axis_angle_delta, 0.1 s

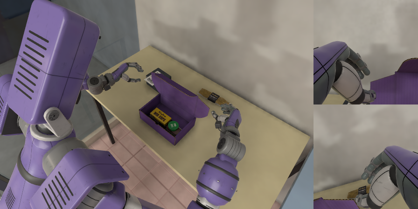R 625 -219 242, 30 81 -50, 96 -24 17, 32, tips 15 23 124, 21 70 125, 4 70 126, -13 71 122. L 531 195 230, 72 -46 -51, -68 -36 -64, 32, tips 15 -23 124, 21 -70 125, 4 -71 126, -12 -71 122. Base. Camera 102 -414 893, 42 47 -77, 73 -68 -2

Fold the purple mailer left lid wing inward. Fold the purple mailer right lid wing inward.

right position: 0.0 0.0 0.0; thumb: -0.1 0.0 0.0; index: 0.0 0.0 0.0; ring: 0.0 0.1 0.0
left position: 1.4 2.5 0.4; rotation: -0.63 0.68 -0.38 9.2; gripper: 3.2; thumb: 0.0 0.0 0.0; index: 0.1 0.0 0.1; ring: 0.0 0.0 -0.1
base: 0.0 0.0 0.0
